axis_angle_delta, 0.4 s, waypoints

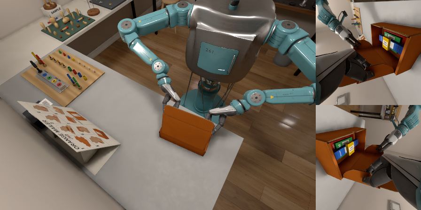R 573 -106 172, 82 0 -57, 0 100 0, 0, tips 15 37 124, 22 50 125, 4 51 123. L 573 103 172, 83 0 -56, 1 100 0, 0, tips 16 -38 124, 22 -51 126, 5 -51 124. Base. Camera 932 63 853, -47 -28 -83, -45 89 -5

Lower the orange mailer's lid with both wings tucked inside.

right position: -3.5 0.0 -3.3; rotation: 0.02 -1.00 -0.01 12.1; thumb: 0.1 1.5 -0.5; index: -0.2 -1.3 -0.5; middle: 0.0 -0.1 -0.1
left position: -3.4 0.1 -3.3; rotation: 0.01 -1.00 0.01 12.0; thumb: 0.1 -1.5 -0.6; index: -0.2 1.1 -0.5; middle: 0.0 0.2 -0.1
base: 0.0 0.0 0.0
